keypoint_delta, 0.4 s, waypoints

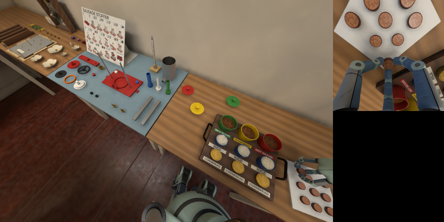R 602 556 3, -1 100 0, -100 0 8, 25, tips 0 -20 146, 18 10 146, -18 10 146. Base. Camera 613, 0 88 48, 100 0 0

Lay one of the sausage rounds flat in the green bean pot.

R457445544469500490501497498t500505498i493496497m506497497 B500500500
